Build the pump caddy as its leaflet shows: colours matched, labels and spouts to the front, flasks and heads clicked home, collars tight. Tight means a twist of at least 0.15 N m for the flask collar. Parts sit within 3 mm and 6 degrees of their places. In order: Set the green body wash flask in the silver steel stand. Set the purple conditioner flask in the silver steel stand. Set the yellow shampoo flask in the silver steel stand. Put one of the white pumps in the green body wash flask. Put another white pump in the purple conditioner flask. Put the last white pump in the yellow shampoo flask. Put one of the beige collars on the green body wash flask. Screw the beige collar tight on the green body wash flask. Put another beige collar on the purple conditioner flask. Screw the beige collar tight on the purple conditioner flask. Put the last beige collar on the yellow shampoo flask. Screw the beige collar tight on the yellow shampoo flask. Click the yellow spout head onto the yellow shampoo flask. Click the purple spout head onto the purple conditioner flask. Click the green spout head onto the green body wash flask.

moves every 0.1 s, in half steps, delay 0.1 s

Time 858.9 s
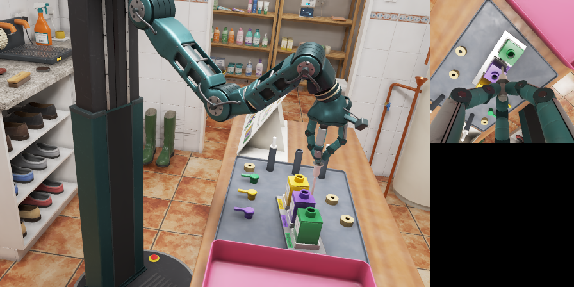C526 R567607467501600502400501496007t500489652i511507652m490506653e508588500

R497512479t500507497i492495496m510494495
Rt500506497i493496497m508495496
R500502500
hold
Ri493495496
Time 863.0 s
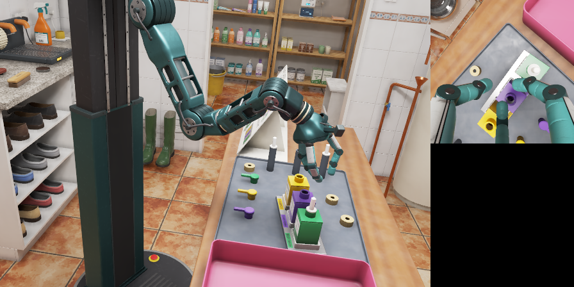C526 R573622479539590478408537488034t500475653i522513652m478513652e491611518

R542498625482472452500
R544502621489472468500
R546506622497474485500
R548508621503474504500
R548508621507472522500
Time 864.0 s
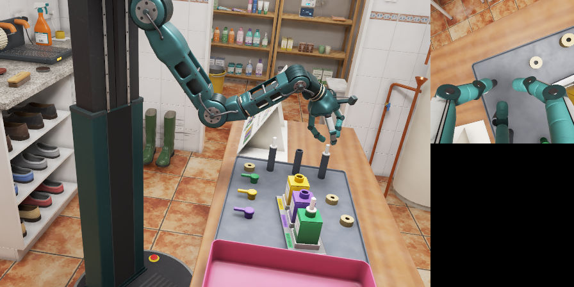C526 R598626544527596499418522447034t500475653i522513652m478513652e509604540

R525512557501488547500
R514514534500492531500
R507512517500496518500
R501508507
hold
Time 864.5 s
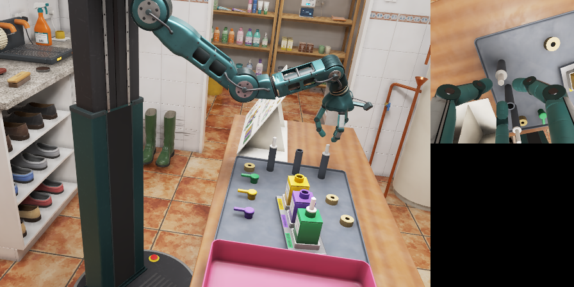C526 R601629553500600500419500442034t500475653i522513652m478513652e523589544

hold
hold
R500514500
R500530500
R497546501500498500500
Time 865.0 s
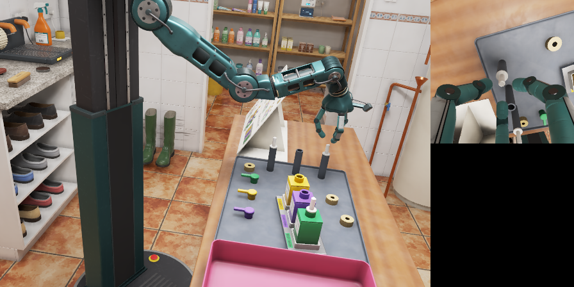C526 R601631554500600500419500442034t500475653i522513652m478513652e523589544

R499548502
R499540502
R499528502
R498514499
hold
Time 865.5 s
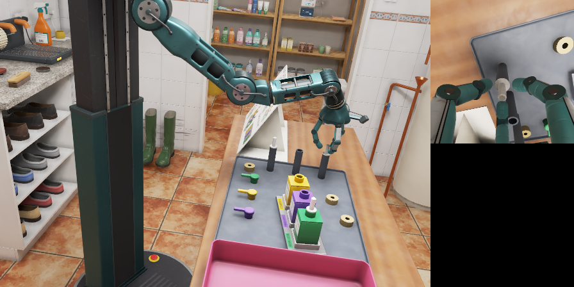C526 R601641554500600500419500441034t500475653i522513652m478513652e521591544

R501500498
hold
hold
Rt500504500i498499500m502499500
Rt500506500i496498500m504498500
Rt500506500
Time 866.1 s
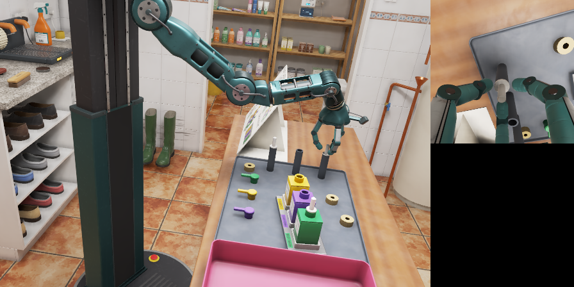C526 R601641554500600500419500441032t500477653i522512652m479512652e521591544

Rt500506500i496498500m504498500
Rt500506500i496497500m504498500
Rt500506500i496498500m504498500
Rt500506500i496497500m504498500
Rt500506500i496497500m504498500
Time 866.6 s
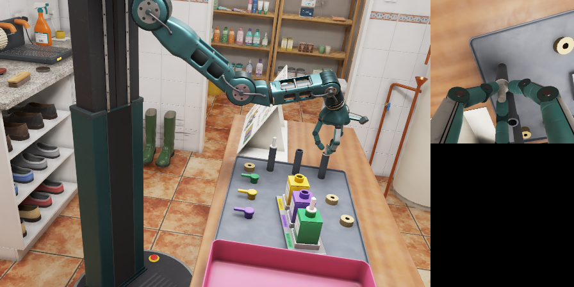C526 R601641554500600500419500441017t500486653i516509653m484509652e521591544

Rt500506500i496497500m504498500
Ri495497500m504498500
Rt500500499i495497500m501500500
Rt500504498i498499499m502499499
Rt500507496i495497496m507496496
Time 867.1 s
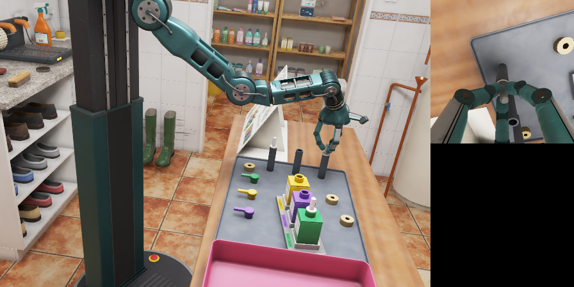C526 R601641554501600500419500441009t500490653i511506654m487508653e521591544

Rt500511495i491495494m511493494
R500498500t500509496i493496495m509494495
R498488499i493496496
R498474499
R498450499i492496496m509494495
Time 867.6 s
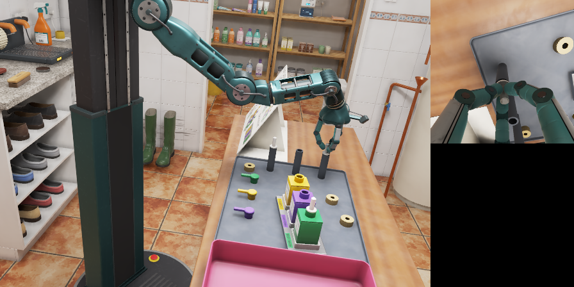C526 R601640554501600500419500441007t500492653i511506652m487507653e521591544

R500426500
R500406500m510494495
R499394497i492495496
R490402484500504500500t500509496i491495495m511493494
R482416464500508500500t500510495i490494494
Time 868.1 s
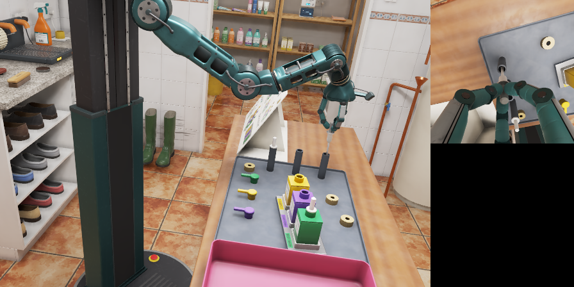C526 R601618553501600500419501441007t500492653i511506652m487507652e524587544

R467438432502512501500m512493493
R457452404502516501500
R447472388499520502500
R446482385499522502500
R444492384499522502500
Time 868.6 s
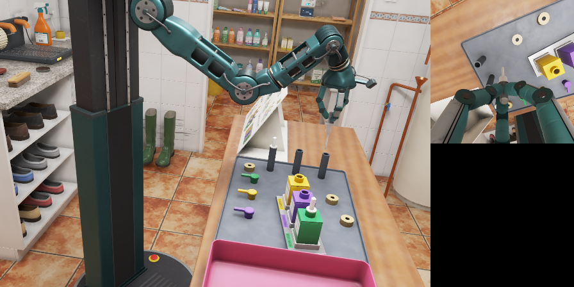C526 R591605532502600500412501453006t500492653i510506652m488507652e523587534

R444496384499522502500
R443502386499522502500
R446504385499522502500
R448508386499522502500
R448512391499520502500
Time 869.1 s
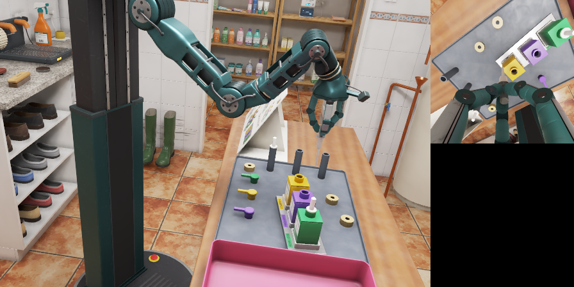C526 R576605503501600500404501471006t500492653i510506652m488507652e515592519

R454516405499518502500
R465520424500514500500
R478520451498510499500
R487516473
R494508490497502501500
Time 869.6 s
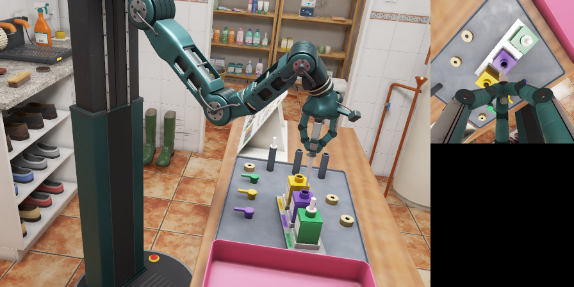C526 R567609483501600500401501484006t500492653i510506652m488507652e508594509

hold
hold
hold
R504506500503500504500
R509514500504500505500
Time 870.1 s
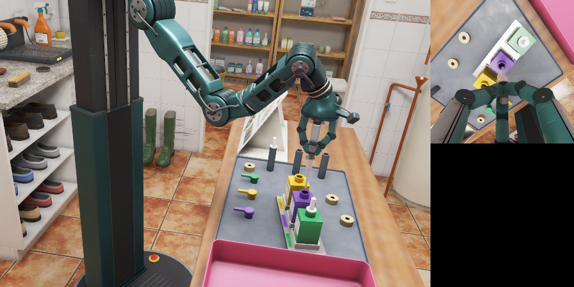C526 R566610482500600499401500485006t500492653i510506652m488507652e507595508

R509520500503500504500
R504526500
R503538499i489495494m512492493
R500550500i489495494
R500556500i489495494
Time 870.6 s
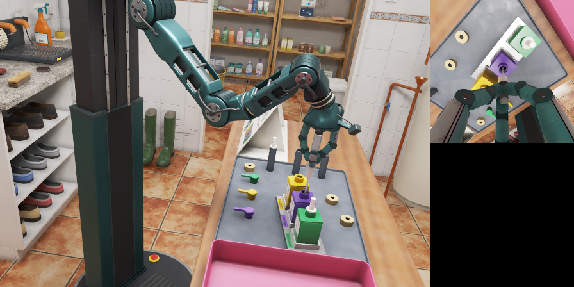C526 R568617482498600501401498485006t500492653i510506652m488507652e507596509

R500554500i489495494
R500548500500500500500i489496494
R500542500i489496495
R500536500i489496495
R500532500i489496495
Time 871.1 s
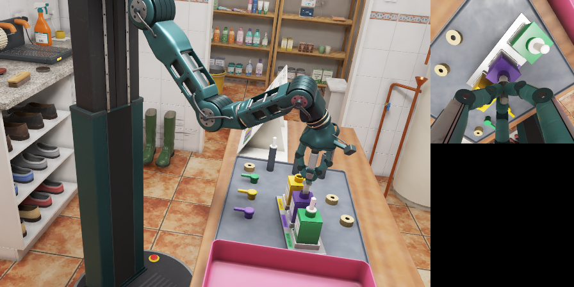C526 R568630482498600501401498485006t500492653i510506652m488507652e503601512

R499528502i489496494
R500520500i489496494
R500512500i489496494
R500508500i489496494
Rt499509495i489496494
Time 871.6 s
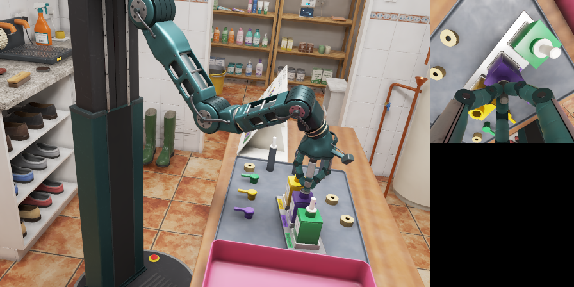C526 R568636482498600501401498485006t500492653i510506652m488507652e501603513

Rt499509495i489496494
Ri489496494
Rt499509496i489496495
Rt500507497i492497496m509494495
R500500500502502501500t500502499i497499499m503498499
R500500500502504501500t500499500i501500500m499500500
R500500500500504500500t500499500m499501500
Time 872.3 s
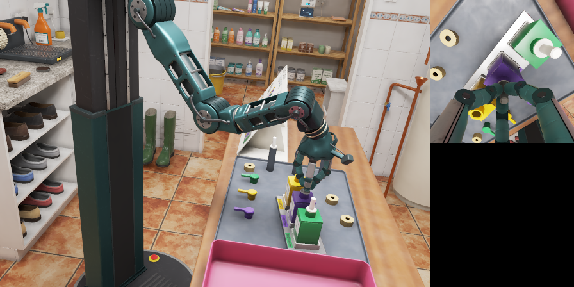C526 R568636482498600501401498485007t500492653i511506652m487507652e501603513

R500500500500504500500t500498500i502501500m499501500
R500500500500504500500t500498499m498501499
Rt500493499i505503499m495503499
Rt500487500i510506500m491505500
Rt500487500m491505500
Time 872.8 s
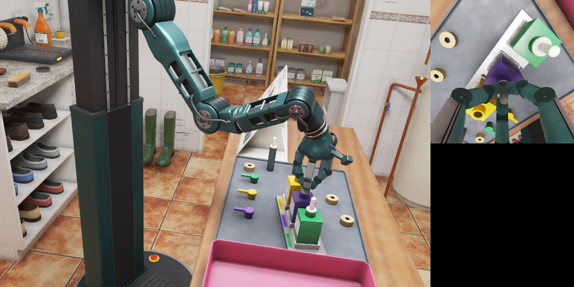C526 R568636482498600501401498488014t500488652i513508652m484509652e501603513

Ri506503501m495503501
R500490500m499500500
R499478502
R499462506496498494500
R496450516492496485500
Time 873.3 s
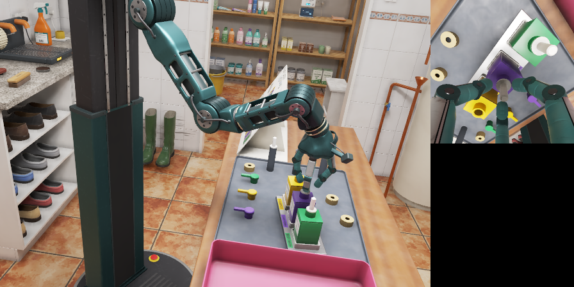C526 R568634482498600501401498488035t500475652i522513653m477513652e501602513

R492454538483494467500
R486464563476490450500
R480478584473486439500
R478484596474482435500
R478490610479480440500
